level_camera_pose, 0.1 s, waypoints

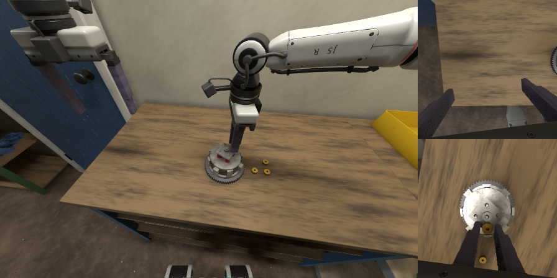R 80 336 302, -1 100 0, -1 0 100, 26. L -270 205 312, 0 100 0, 100 0 0, 128. Base. Head 0 46. Camera 457, 0 72 70, 100 0 0
R520584326499600500499500600026 L433551328500600500600500500128 B500500500 E500500

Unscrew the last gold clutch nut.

R520584326500600500487500599003 E500499
